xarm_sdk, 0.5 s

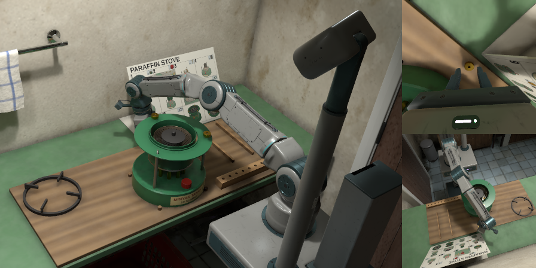R 721 89 58, -14 -16 -98, 74 -67 0, 38. Base. Camera -630 977 1253, 62 -53 -58, -58 -81 12
arm.set_servo_cartesian([721.0, 88.7, 57.5, -179.8, 12.3, 48.0])
arm.set_gripper_position(296)
base.move(0.0, 0.0, 0.0)

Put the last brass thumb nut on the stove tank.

arm.set_servo_cartesian([719.9, 87.5, 40.6, -179.9, 12.3, 47.8])
arm.set_gripper_position(300)
